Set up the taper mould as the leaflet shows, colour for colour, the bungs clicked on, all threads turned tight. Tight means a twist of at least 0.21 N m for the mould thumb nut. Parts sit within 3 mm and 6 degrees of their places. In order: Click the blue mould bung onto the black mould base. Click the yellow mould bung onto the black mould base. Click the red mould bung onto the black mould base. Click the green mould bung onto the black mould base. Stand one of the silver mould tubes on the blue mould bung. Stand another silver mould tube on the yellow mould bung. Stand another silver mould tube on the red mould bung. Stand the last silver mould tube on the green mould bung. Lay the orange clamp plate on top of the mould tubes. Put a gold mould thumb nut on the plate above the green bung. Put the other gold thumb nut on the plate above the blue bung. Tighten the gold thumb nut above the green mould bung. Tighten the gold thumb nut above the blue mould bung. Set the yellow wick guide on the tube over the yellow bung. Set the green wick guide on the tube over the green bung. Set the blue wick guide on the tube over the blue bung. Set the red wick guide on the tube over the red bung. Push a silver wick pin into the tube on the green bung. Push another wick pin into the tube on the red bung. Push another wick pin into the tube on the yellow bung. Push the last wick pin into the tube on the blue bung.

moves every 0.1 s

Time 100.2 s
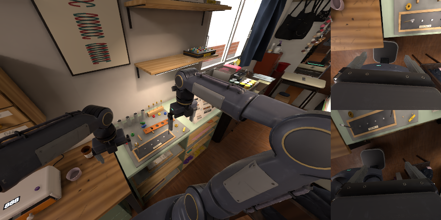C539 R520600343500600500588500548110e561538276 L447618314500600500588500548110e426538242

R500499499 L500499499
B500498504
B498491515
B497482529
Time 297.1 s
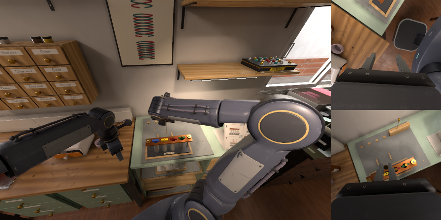C539 R501612361512583555598500478012e556538288 L444626320500600500560500420060e414545252

R492508481
R497510491
R499507497
R500502499
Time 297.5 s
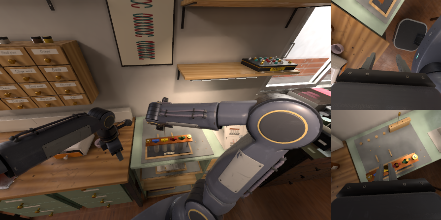C539 R499616358512583554598500478012e555538289 L444626320500600500560500420060e414545252

hold
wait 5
R501499500
hold
R500500499
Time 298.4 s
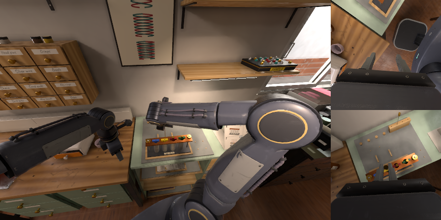C539 R500615358512583554598500478012e555538289 L444626320500600500560500420060e414545252

hold
hold
R500498498500500502500
R500498497500500503500
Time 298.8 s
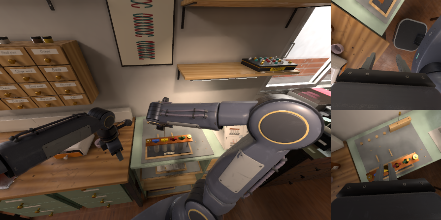C539 R499615358511583554598502478012e555538288 L444626320500600500560500420060e414545252

R500498497
hold
hold
hold
hold
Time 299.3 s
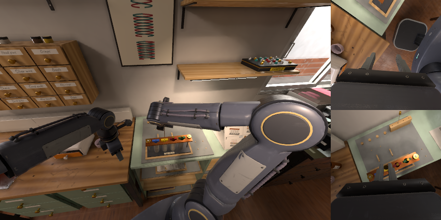C539 R499615358510583554598502478012e556538288 L444626320500600500560500420060e414545252

R500505499
R500511499
R500513499
R500513499
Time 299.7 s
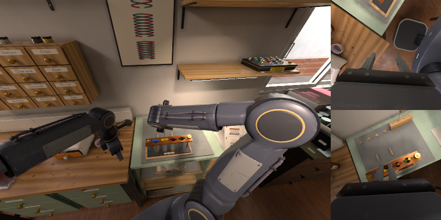C539 R499620358510583554598502478012e554538289 L444626320500600500560500420060e414545252

R501520499
R500527499
R500533499
R500537499
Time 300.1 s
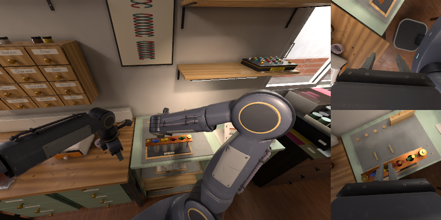C539 R499631358511583554598502478012e550538293 L444626320500600500560500420060e414545252

R500535499
R501529499
R501522499
R500515499
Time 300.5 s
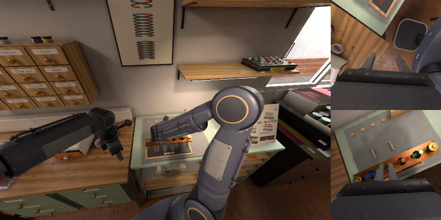C539 R499645358510583554598502478012e542539300 L444626320500600500560500420060e414545252

R500507499
hold
hold
R500499499500500500514
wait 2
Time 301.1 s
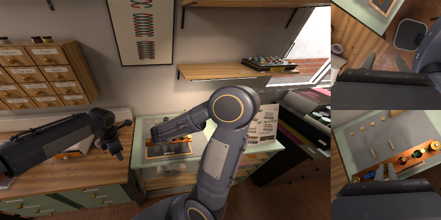C539 R499646358510583554598502478012e541540302 L444626320500600500560500420060e414545252

hold
hold
hold
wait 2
R501488499
